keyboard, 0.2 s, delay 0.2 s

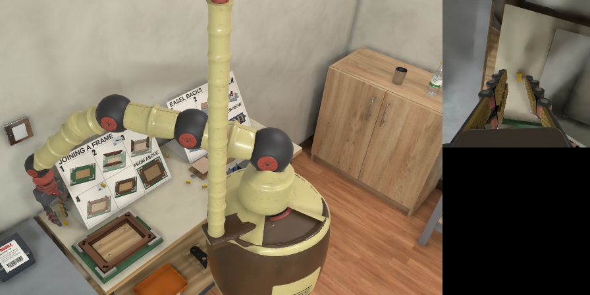R -582 1245 1076, 4 100 5, 49 -7 87, 31. Base. Camera 1299, 2 64 77, 100 -3 0

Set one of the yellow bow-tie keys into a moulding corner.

> d2 f13 w3
